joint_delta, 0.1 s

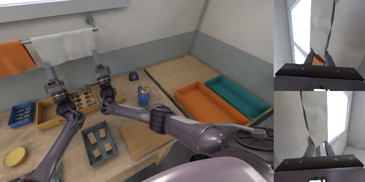R joints 46 5 -65 45 75 21 -42, 710 -101 325, 64 0 77, -77 0 64, 36. L joints 37 2 -44 53 58 37 -56, 709 105 316, 64 0 77, 77 0 -64, 36. Torso joints 809. Base. Head -27 47. Camera 129 -37 640, 61 -31 -73, -45 -89 0

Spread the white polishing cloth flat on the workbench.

R500503499505499498498500 L500500500501500500500500 B500500500
